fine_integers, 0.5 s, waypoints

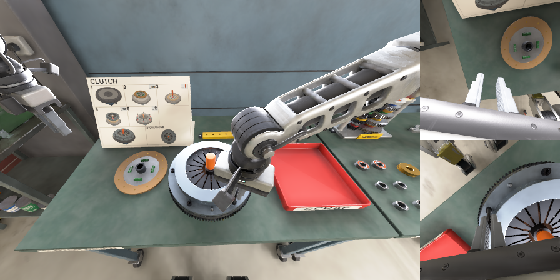R 278 -68 138, 0 0 -100, 36 93 0, 5. L 419 419 232, -1 -1 -100, -34 -94 1, 24. Base. Head 0 45. Camera 121 0 488, 71 0 -71, 0 -100 0
27797,-6781,13848,5760,30850,-8,536,41912,41934,23243,30874,-5413,-98,2367,0,0,0,12,7860

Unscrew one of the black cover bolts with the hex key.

27807,-6662,13646,2183,31320,-4,36,41930,41927,23232,30874,-5416,-101,2367,-3,4,-1,8,7859
